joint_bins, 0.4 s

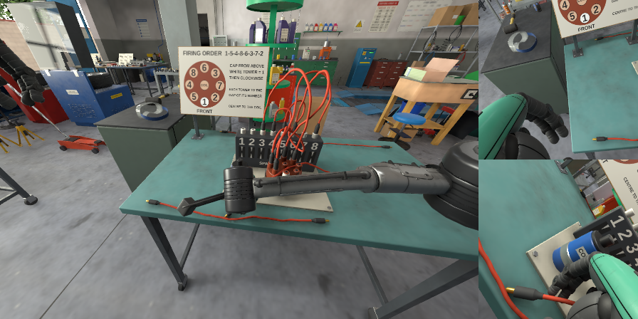R joints 104 27 -98 116 44 -88 78, 503 -6 853, 12 -21 -97, 98 20 7, 24, tips 15 27 125, 24 66 126, 6 67 126, -10 40 66, -22 39 60. L joints 109 75 -47 101 94 -105 44, 459 349 1162, -6 -30 -95, -98 -18 12, 24, tips 15 -27 124, 23 -66 125, 7 -66 125, -10 -40 66, -22 -39 60. Torso joints 169. Base. Head 0 22. Camera 193 0 1228, 82 0 -57, 0 -100 0

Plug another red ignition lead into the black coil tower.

131 152 126 140 128 171 94 64 128 128 128 128 128 128 128 128 128 128 128 128 128 128 128 128 128 128 128 128 128 128 62 128 128 128 128 128 128 128 128 128 128 128 128 128 128 128 128 128 128 128 128 128
